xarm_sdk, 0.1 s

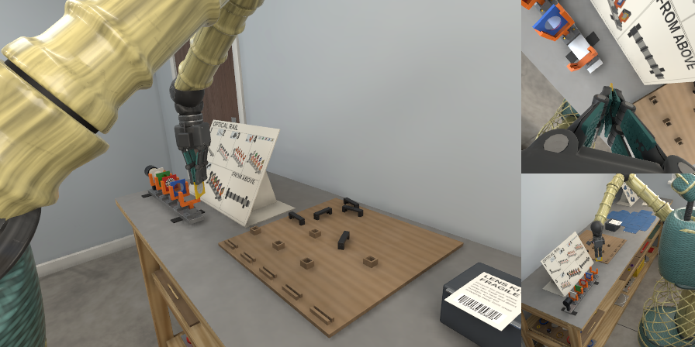R 636 -16 1024, -1 0 -100, 22 -98 -1, 2. Base. Camera -7 -617 1284, 81 50 -30, 50 -86 -8
arm.set_servo_cartesian([636.0, -16.5, 1024.0, -179.7, 0.8, 12.5])
arm.set_gripper_position(17)
base.move(0.0, 0.0, 0.0)

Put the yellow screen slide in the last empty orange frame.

arm.set_servo_cartesian([645.8, 7.4, 1030.8, -179.6, 0.8, 3.5])
arm.set_gripper_position(0)
